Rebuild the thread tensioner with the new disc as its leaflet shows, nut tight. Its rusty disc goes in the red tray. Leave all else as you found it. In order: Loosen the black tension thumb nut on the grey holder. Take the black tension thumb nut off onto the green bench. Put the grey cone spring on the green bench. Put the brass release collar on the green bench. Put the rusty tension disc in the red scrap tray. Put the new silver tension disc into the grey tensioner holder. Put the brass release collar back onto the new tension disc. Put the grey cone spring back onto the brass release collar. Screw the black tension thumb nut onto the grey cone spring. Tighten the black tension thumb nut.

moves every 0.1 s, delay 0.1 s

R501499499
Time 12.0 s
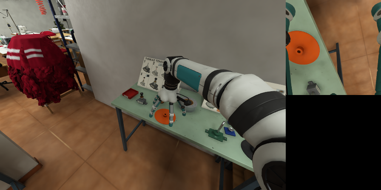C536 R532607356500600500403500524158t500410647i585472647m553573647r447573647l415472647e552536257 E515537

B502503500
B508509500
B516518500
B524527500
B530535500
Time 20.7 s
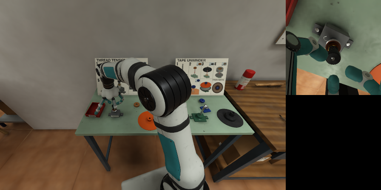C541 R451637380500600500589500454036t500474633i613463629m515521633r485521633l387463629e510544302 E483541

R500511500
R501506499
hold
hold
Rt500502500m499498500r501498500
Rt500505500m497495500r503495500
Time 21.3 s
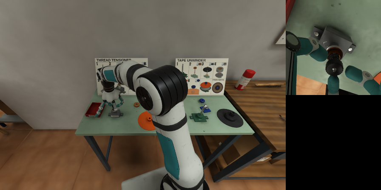C541 R450642380500600500589500454036t500474633i613463629m515521633r485521633l387463629e509545303 E483541

Rt500508500
Rt500505500m497495500r503495500
Rt500504500m496495500r504496500
Rt500500499m499499499r501499499
Rt500503498i499500501m498498498r501499498l501500501
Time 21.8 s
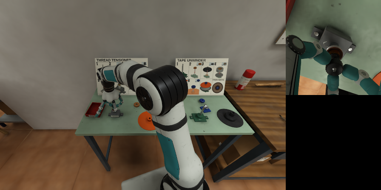C541 R450642380500600500589500454023t500481633i613463629m512516634r489515633l387463629e509545303 E483541

Rt500505496i495502504m497497496r502498497l505502504
Ri494502506l506502506
Ri494502505m497496497r502497498l506502505
Ri494502505m497496497l506502505
Rt500505498i494502505m497495497r502497498l506502505
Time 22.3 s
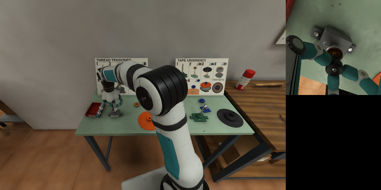C541 R450642380500600500589500454021t500482632i606465635m511516633r490514632l394466635e509545303 E483541

Rt500505497i494502504l506502504
R501499499501497500500i495502504l505502504
R501499500501478500500
R502498500500458500500i496501502l504501502
R502499500500449500500i500499500m497495496r503497498l500499500
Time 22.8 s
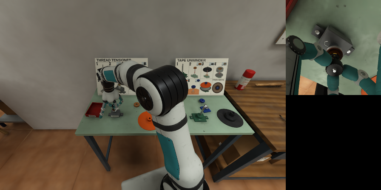C541 R450642380500600500597500475020t500483632i599468640m511516633r489514632l401468640e509545303 E483541

R501499500500447500500t500506496i500500499m497494495r504496497l500500499
R501498500500447500500i499501501l501501501
R501499500500447500500i498501501m496493495r505496496l502501501
R501499499500447500500t500507496i497501502l503501502
R500498499500447500500i499500500l501500500
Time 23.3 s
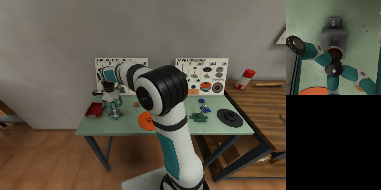C541 R450642380500600501574500567020t500483632i597469642m511516632r489514631l403469642e509545303 E483541

R500498500500447500500t500506496i499500501l501500501
R500499500500447500500
R500499499500447500500
R500498499500447500500i503499498l497499498
R500498499500448500500
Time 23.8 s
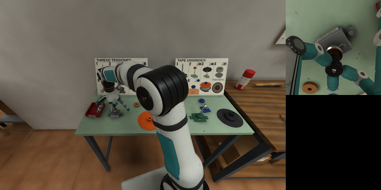C541 R450642380500600501484499599020t500483632i596469643m510516632r489514632l404469643e509545303 E483541

R500499499500448500500
R500499499500447500500
R500499499500447500500
R500499498500447500500
R500499498500447500500
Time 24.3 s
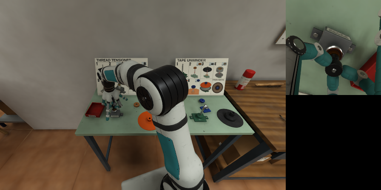C541 R450642380500600500408500540020t500483632i598468641m510515632r489514632l402468641e509545303 E483541

R500499498500447500500
R500499498500447500500
R501499498500447500500m498493496r506496496
R501499498500447500500
R501499498501447500500
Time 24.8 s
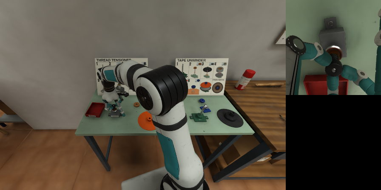C541 R450642380500600500417500445020t500483632i598468641m511515632r489514631l402468641e509545303 E483541

R501499498501447500500
R502499498500447500500
R502499498500447500500
R502499498500448500500
R502499498500451500500
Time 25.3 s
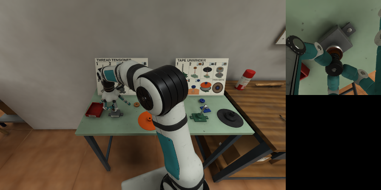C541 R450642380500600500501500400019t500482632i598468641m511515632r490514631l402468641e509545303 E483541

R502499499500469500500
R502499499500489500500
hold
hold
R502499499500501500500t500504498m498497498r502498499
R502499499500502500500t500499500i501500500m500499500r500499500l499500500
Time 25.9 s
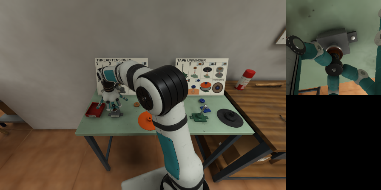C541 R450642380500600500538500407020t500482632i598468641m512515632r490514631l402468641e509545303 E483541

R502499499500503500500m500501500r500501500
R502499499500506500500m501501500
R502499500500523500500t500500499r500501499
R502499500500542500500t500499499i499500501m501501499r499501499l501500501
R501499499500551500500t500497499m502503499r498503499
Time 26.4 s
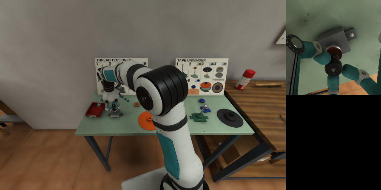C541 R450642380500600500513500401023t500480632i598468641m513516633r489515632l402468641e509545303 E483541

R501498499500553500500t500496500i499500501m502502500r498503500l501500501
R501498499500553500500t500498500
R501499500500553501500i506498496r499501501l494498496
R501499500500553501500i509497493m500501500l491497493
R501499499500552500500i507498495r499501501l493498495
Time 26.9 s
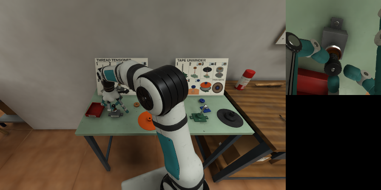C541 R450641380500600500424500435030t500477632i599468640m515518632r487518632l401468640e509545303 E483541

R501499499500552500500t500500501i510497492l490497492
R501499499500553500500
R501499500500553500500i507498494l493498494
R501499500500552500500i504499496l496499496
R501499499500552500500i503499497l497499497
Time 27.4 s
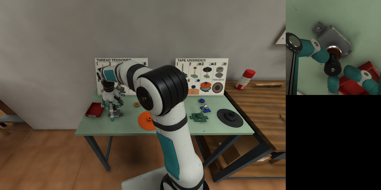C541 R450641380500600500404500528031t500477633i610464632m514519632r486519632l390464632e509545303 E483541

R501499499500553500500
R502499499500553500500i504499496l496499496
R502499500500552501500
R501499500500552501500
R501499499500553500500
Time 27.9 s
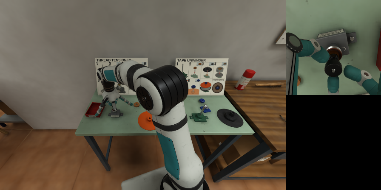C541 R450641380500600500470500596031t500477633i611464631m514519632r486519632l389464631e509545303 E483541

R501499499500553500500
R501498499500552500500
R501498499500552500500
R501499500500553500500
R501499500501553500500
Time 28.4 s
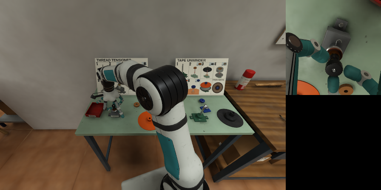C541 R450641380500600500564500577031t500477633i611464631m514519632r486519632l389465631e509545303 E483541

R502499499501552500500
R501499499500552501500
R501499499500553501500
R501499500500553500500
R501499499500548500500t500502500i502499498m499499501r501499501l498499498
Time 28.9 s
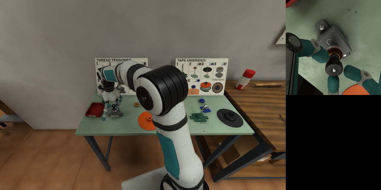C541 R450641380500600500599500488031t500477633i611464631m514519632r486519632l389465631e509545303 E483541

R501499499500529500500t500505500m497497501r503496501
Rt500505500r503496500
R502499500500500500500t500505500m496496500r503495500
R502499500500498500500t500501499m499499499r501499499
R501499499500497500500t500502498i500500499m499498498r501498498l500500499
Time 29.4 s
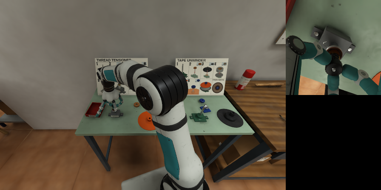C541 R450641380500600500589500455022t500482633i611464631m511516634r489515633l389464631e509545303 E483541

R501499499501494500500t500504497i496501503m498497497r502498497l504501503
R501499499500477500500i494502505l506502505
R501499499500458500500i494502505r502497498l506502505
R501499500500449500500i496501503m498496498l504501503
R501498499500448500500
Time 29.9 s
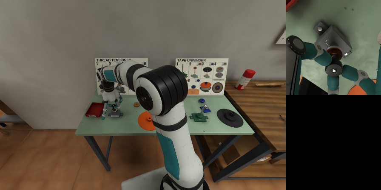C541 R450642380500600500600500498021t500482632i602467638m511516633r489515632l398467639e509545303 E483541

R501499499500448500500i499500501
R501499499500447501500l501500501
R501499500500447500500
R501499500500448500500
R501499499500448500500
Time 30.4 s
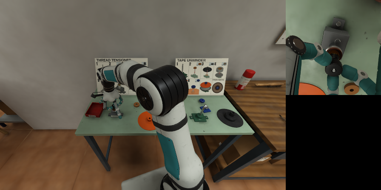C541 R450642380500600500557500582021t500482632i600467640m511516633r489515632l400467640e509545303 E483541

R501499499500447500500
R501499499500447500500i499500501m499496498r503498498
R501499499500448500500
R501499499500448500500
R500499499500447500500
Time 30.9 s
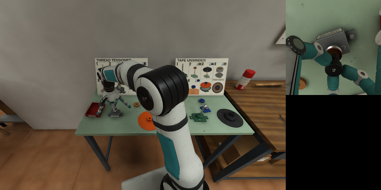C541 R450641380500600500463499593021t500482632i599467641m511516633r489515632l401468641e509544303 E483541

R500499499500447499500
R501499499500448499500
R501499499500448500500
R501499499500448500500
R501499498500448500500
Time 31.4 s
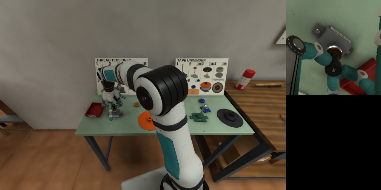C541 R450641380500600500401500510021t500482632i598468641m511515633r489515632l401468641e509545303 E483541

R501499498500447500500
R501499499500447500500
R501499499500448500500
R501499498500448500500
R501499498500447500500
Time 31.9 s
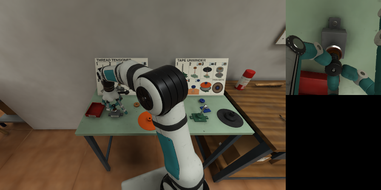C541 R450641380500600500429500429021t500482633i598468641m511515633r489514632l401468641e509545303 E483541

R501499499500447500500
R501499499500448500500
R502499499500448500500
R502499499500451500500
R501499499500469500500
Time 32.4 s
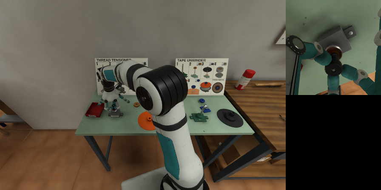C541 R450641380500600500520500402020t500482633i598468641m511515633r489514632l401468641e509545303 E483541

hold
hold
hold
Rt500502499m499498499r501499500
R502499499500502501500t500499500i501500500m499500500r500499500l499500500
Rm500501500r500501500
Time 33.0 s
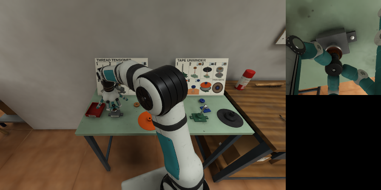C541 R450641380500600500537500407021t500482633i598468641m511515633r490515632l401468641e508545303 E483541

R501499499500506500500t500499500m501501500r499501500
R501499500500523500500
R501499500500542500500t500499500i499500501m501501500r499502500l501500501
R502499499500551500500t500496500m502503500r498503500l500500501
R501499499500552500500t500496499i499500501
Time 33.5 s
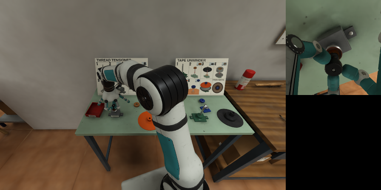C541 R450641380500600500503500400024t500480633i598468641m512516633r488516633l401468640e509545303 E483541

R501498499500553500500i505499497l496499497
R501498499500553500500i506498495r499501500l494498496
R501499500500552500500t500501500i511497491l489496491
R501499500500552500500t500501500i509497493l491497493
R501499500500553500500l494498495
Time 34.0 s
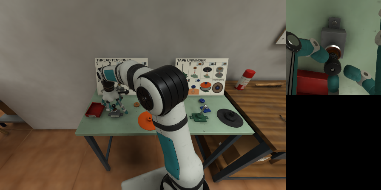C541 R450641380500600500418500443031t500476632i601467639m514519633r487518632l396466637e509545303 E483541

R501499499500553500500l495499495
R501499499500552500500i504499496l496499496
R501499499500552500500i504499496
R501499499500553500500
R502499500500553500500i505498495
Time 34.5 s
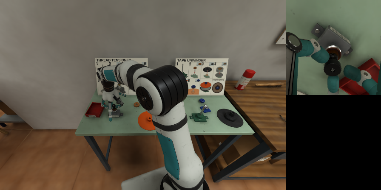C541 R450641380500600500407500537031t500477632i607465634m514519633r486519633l388464630e509545303 E483541

R502499500500552500500
R501499499500552501500
R501499499501553501500
R501499500500553500500i502500498
R501499499500552500500
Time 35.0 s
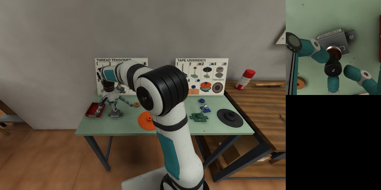C541 R450641380500600500480500598031t500477632i608464633m514519633r486519633l388464629e509544303 E483541

R501499499500552500500
R501498499500552500500i503499497
R502499500500553500500
R502499500500553501500
R501499499500552501500
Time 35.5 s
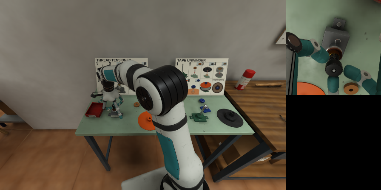C541 R450641380500600500571500570031t500477632i606466635m514519633r486519633l388464629e509545303 E483541

R501499499500552500500
R501499499500553500500
R501499499500553500500
R501499499500549500500t500501500i507498494m498498499r501499500
R501499500500529500500t500505500m496496499r503496500
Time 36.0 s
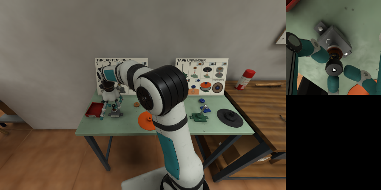C541 R450641380500600500598500479031t500477632i606466635m514519633r486519633l388464629e509545303 E483541

hold
Rt500504500m497496500r503496500
R501499499501498500500m500499500r501499500
R501499499501497500500t500501499i499500500m499498499r501499499l501500501
R501499499500494500500t500502497i496501503m498497497r502498497l505501504
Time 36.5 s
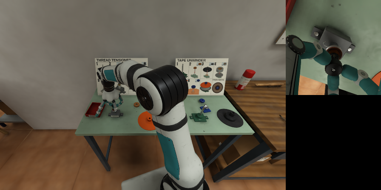C541 R450641380500600500589500455022t500481633i613464629m511516633r489515633l388464629e509544303 E483541

R501499499500477500500t500502498i494502505m498498498r501498498l506502505
R501499499500458500500t500503499i494502505m498497498r502498499l506502505
R501498499500449500500i494502505l506502505
R501499500500448500500t500503499i494502505m498496498r503498499l506502505
R501499500500447500500t500503498i494502504r503497498l506502504
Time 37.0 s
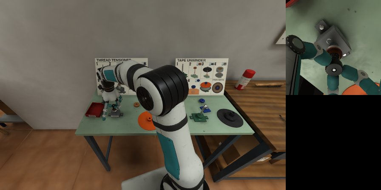C541 R450641380500600500600500508021t500482632i605466635m511516633r489515633l394466635e509544303 E483541

R501499499500447500500i494502504m498495497l506502504
R501499499500448500500i493502504l506502504
R501499500500448500500i493502504l507502504
R501499500500447500500i493502504l507502504
R500499499500447500500i494502503l506502503
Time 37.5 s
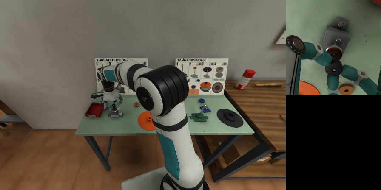C541 R450641380500600500549500587021t500482632i596469642m511516632r489514633l404469641e509544303 E483541

R500499499500448500500l505502502
R500499499500448500500
R501499499500448500500
R501499499500447500500
R500499499500447500500
